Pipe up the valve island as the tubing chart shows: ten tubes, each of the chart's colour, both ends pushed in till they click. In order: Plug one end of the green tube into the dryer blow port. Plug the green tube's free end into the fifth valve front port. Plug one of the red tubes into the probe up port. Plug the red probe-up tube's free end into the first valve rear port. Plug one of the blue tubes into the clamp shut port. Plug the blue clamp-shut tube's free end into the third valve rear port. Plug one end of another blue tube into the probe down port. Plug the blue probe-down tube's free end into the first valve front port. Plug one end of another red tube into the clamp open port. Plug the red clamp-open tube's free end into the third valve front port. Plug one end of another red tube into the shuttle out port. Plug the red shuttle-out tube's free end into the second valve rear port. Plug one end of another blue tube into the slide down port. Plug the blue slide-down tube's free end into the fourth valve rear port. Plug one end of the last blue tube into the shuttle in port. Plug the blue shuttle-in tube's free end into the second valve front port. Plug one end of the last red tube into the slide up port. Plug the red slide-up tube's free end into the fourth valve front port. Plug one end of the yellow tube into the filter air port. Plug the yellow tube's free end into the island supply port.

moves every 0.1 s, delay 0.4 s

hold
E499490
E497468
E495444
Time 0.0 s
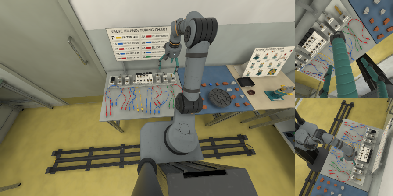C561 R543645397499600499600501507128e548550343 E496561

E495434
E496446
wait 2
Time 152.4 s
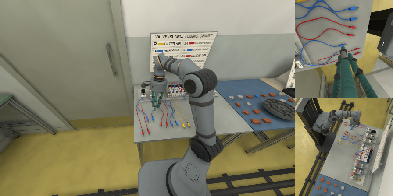C544 R518630359494595471575485435027e548555328 E495544

R513516499488496502500
R508510499493498501500
R503503499
hold
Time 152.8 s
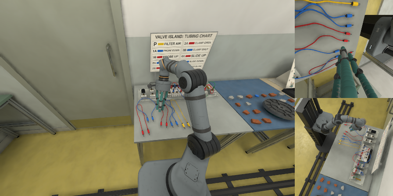C544 R524635359492587451579475444027e548563342 E495544

hold
hold
R500507491494500500500
R499513482488500501500
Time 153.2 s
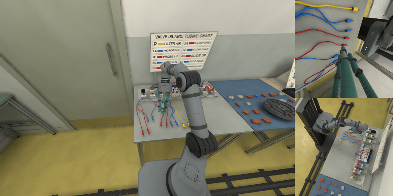C544 R527639358492582443581472449027e548566346 E495544

R498516480485500502500
R499516480483500502500
R499518481484500502500
R499521484486500502500
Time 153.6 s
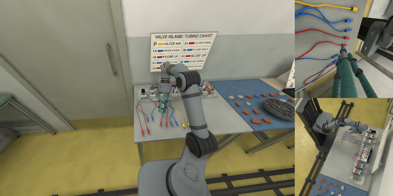C544 R527641355492576436581468451027e548569348 E495544

R499519489492500501500
R499515495
R500507499
R501502500
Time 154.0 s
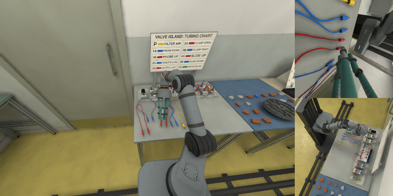C544 R526649347490559420582459460027e546578356 E495544

hold
hold
hold
R501502500500500500473e502503499
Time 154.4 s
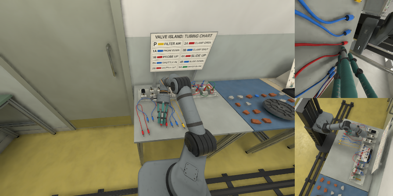C544 R526653345490557419582459461027e546581357 E495544

R501503500e502505500
R501503500
hold
hold
hold
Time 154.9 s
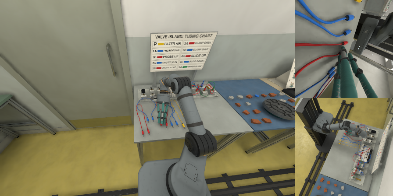C544 R526653345489557418582459460024e547582357 E495544

hold
hold
hold
hold
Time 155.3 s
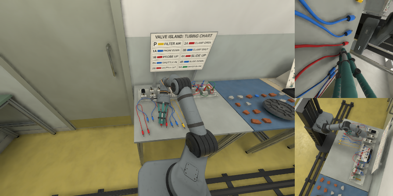C544 R526654345489557419582459461015e547582357 E495544

hold
R500485500502499500500
R500468500504499499500
R499457501509498498500
R497454505513498498500
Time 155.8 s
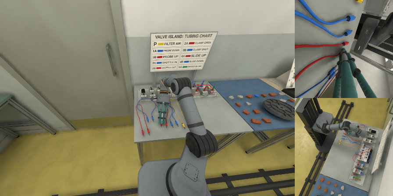C544 R526653345490557419582459461014e547582357 E495544

R496456511516497498500
R496462517517497498500
R494471523516497498500
R493479527516497498500
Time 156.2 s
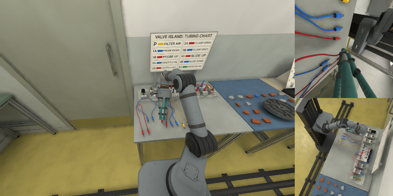C544 R526637346492568427582463457014e547568347 E495544

R493485529517498498500
R494489528518498499500
R495491528519497499500
R494492527519497499500e500496489
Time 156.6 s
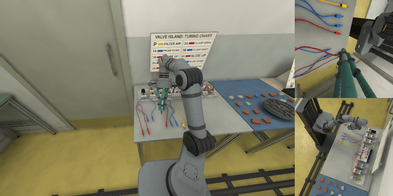C544 R523623357497586450584474452014e545559339 E495544

R494493527518497500500
R495493526518497500500
R495493527519498501500
R494493526519498501500
